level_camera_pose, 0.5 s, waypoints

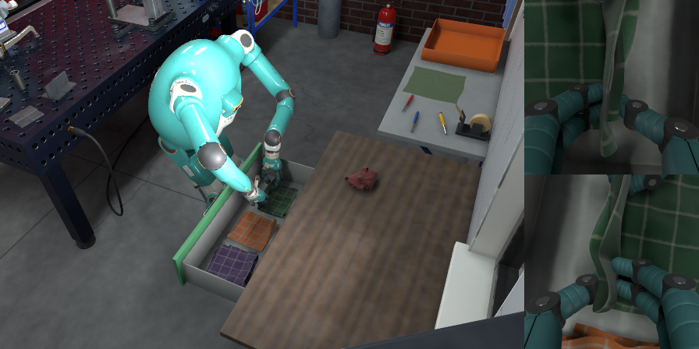R -65 1469 1328, 24 87 43, 96 -13 -26, 0, tips 0 -8 144, 12 7 145, -12 6 144. L -19 1469 1427, -4 96 -26, -87 9 48, 1, tips 0 8 143, 12 -10 145, -12 -9 145. Base. Camera 2078, -3 70 71, 100 4 0
R484867582524587543596487474000t500500500i500500500m500500500 L495867607496596474413509548001t500500500i500500500m500500500 B500500500

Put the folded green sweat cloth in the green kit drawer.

R483868582523587544596488474000t500519490i500486494m500487494 L495868607495596474413508548000t500482490i500515493m500516493
